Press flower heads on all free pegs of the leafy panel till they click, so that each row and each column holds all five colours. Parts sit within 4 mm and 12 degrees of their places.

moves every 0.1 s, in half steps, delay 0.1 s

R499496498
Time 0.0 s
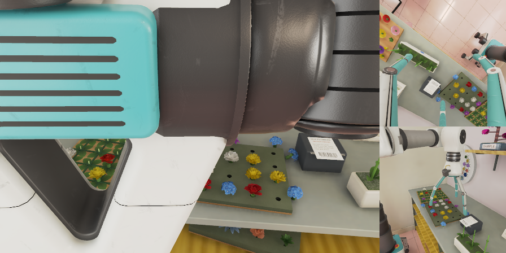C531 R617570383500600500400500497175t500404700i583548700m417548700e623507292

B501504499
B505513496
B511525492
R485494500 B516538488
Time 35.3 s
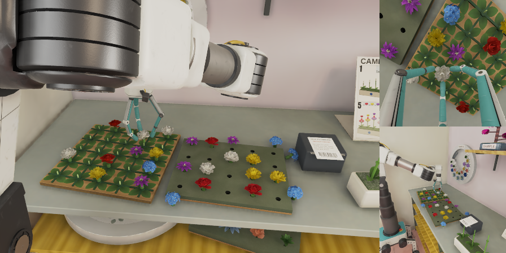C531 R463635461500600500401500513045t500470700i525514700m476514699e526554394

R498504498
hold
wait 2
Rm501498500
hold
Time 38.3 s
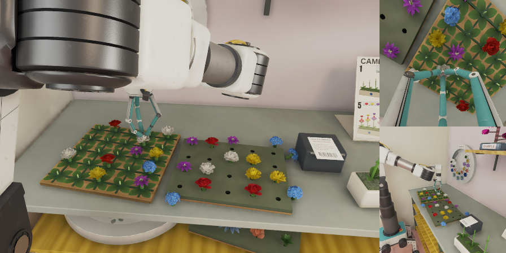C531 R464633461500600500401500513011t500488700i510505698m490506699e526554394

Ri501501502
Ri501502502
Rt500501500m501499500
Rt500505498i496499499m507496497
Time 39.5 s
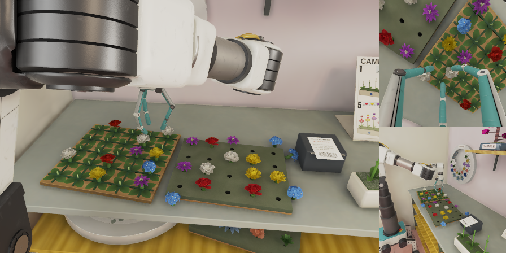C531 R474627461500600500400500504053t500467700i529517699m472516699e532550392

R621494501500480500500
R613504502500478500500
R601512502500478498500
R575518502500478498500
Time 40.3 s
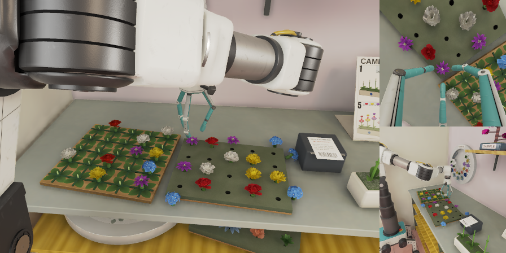C531 R505631462500600500403500478054t500467700i529517699m471517699e545545381

hold
hold
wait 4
R498510498500494500500
R501522496500488500500
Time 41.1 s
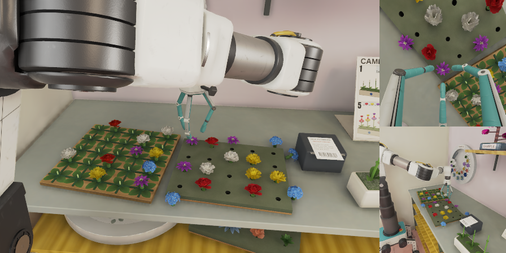C531 R505632462500600500403500477054t500467700i529517699m471517699e545546381

R501534496500484500500
R501538496502484500500
R498536498502488498500
R498532498t500502500i498499500m502499500
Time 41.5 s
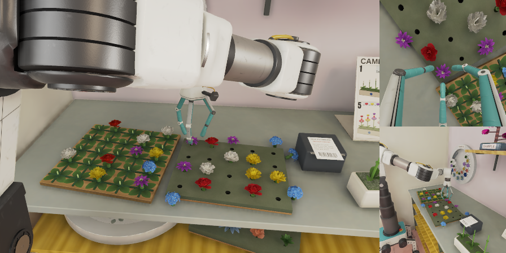C531 R505637462500600500405500469054t500467700i529517699m471517699e545548380

R498524498
R498518498500500500500
Rt500502500i499499500m501499500
Rt500501500
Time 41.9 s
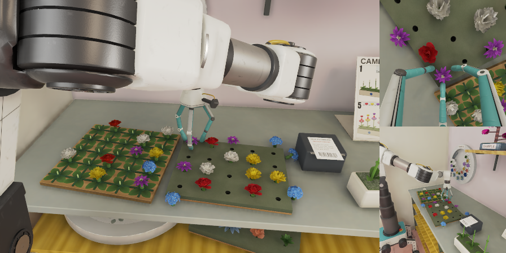C531 R505642462500600500406500466051t500468700i528516699m473516699e544550380

hold
Rt500502500i498499500m501499500
hold
Rt500502500m501499500
Rt500502500i498499500m502499500
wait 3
Ri499500500
hold
hold
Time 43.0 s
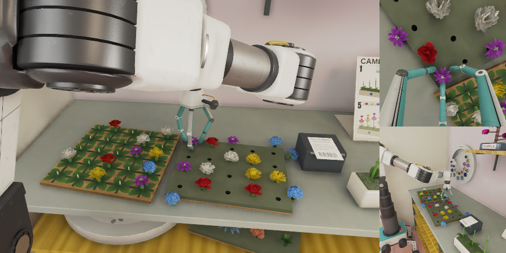C531 R505643462500600500406500466042t500473700i524514699m476514699e544550380

R498490498
R498478498
R498456500e510478500
R496434499e512468502
R483408505500502500500
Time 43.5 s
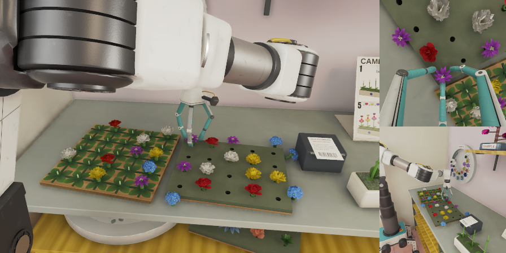C531 R505638462500600500406500466042t500473700i524514699m476514699e544549380

R460394510500504500500
R427406523500504500500
R398434532498506500500
R378466539
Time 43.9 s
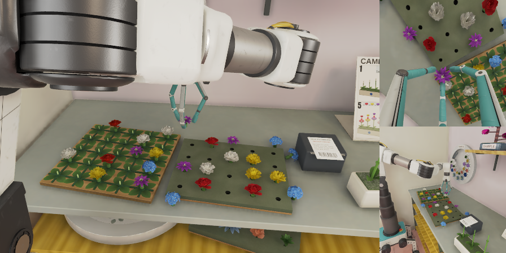C531 R497622464500600501405500468042t500473700i524514699m476514699e544543383

R372484542500506500500
R368494542e412506569
R370496540500506500500
R376498539500506500500
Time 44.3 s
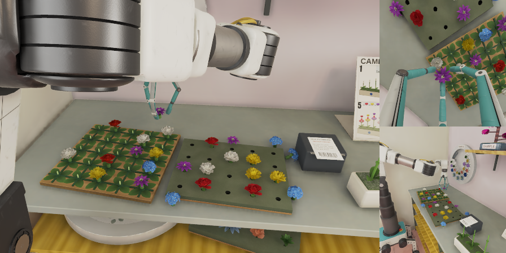C531 R474619472500600500404500471042t500473700i524514699m476514699e530544396

R389498535
R410498528502504500500
R434496520502506500500
R458498511
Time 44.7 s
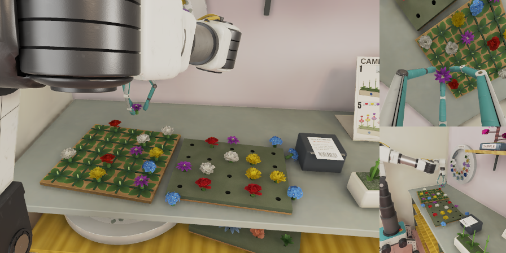C531 R455619479500600499403500474042t500473700i524514699m476514699e513544405

R477498506502504500500
R488498502
hold
hold
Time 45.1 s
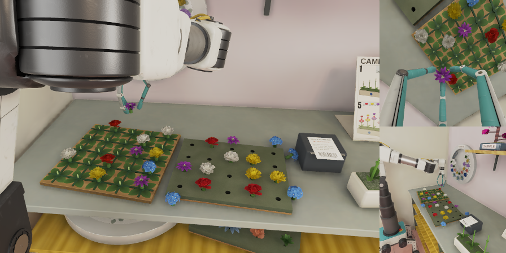C531 R451619480500600500403500476042t500473700i524514699m476514699e509544407

hold
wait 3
R498516498
R498536498
R499560496
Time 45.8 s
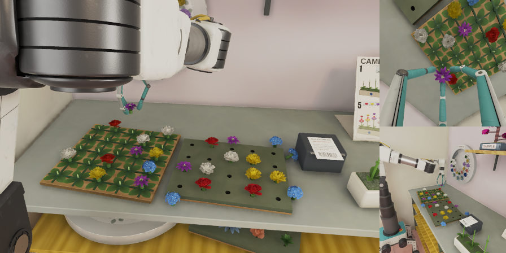C531 R451621480500600500403500476042t500473700i524514699m476514699e508545407

R498572498
R499572496
R498562498e484522497
R498544498
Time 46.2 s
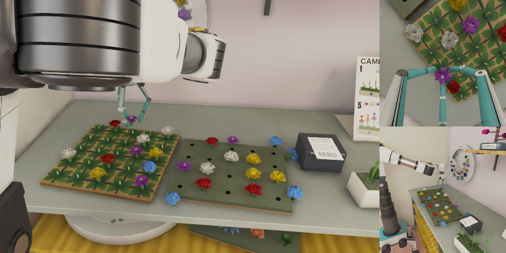C531 R451634480500600500403500476042t500473700i524514699m476514699e506550406

R498528498
R498512498
hold
hold
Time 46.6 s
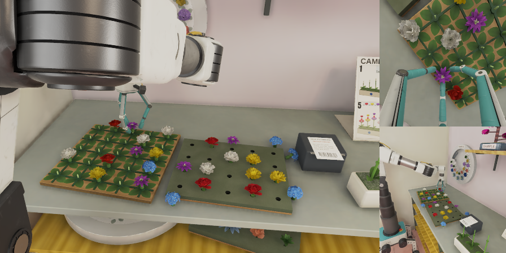C531 R451639480500600500403500476042t500473700i524514699m476514699e505552406

hold
hold
R498498498
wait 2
R498500498t500494500i505503500m496503500
R498502498t500492500i507503500m494504500
Ri506503500m495503500
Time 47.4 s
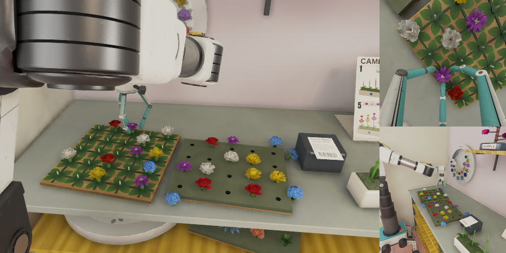C531 R451639480500600500403500476048t500470700i526515699m474515699e505552406

R498498498
R498494498
R498490498
R498486500
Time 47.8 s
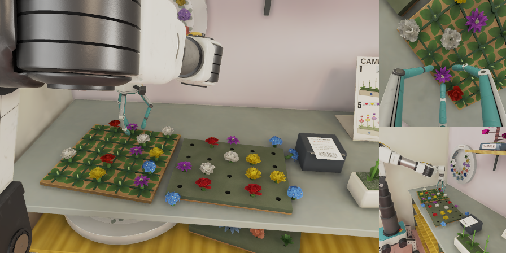C531 R451639480500600500403500476057t500465700i530517699m470517699e505553405

R498482500
R498478498
R498474498502500498500t500503500i498499500m502499500
R495478495512500490500t500509500i493496500m507496500
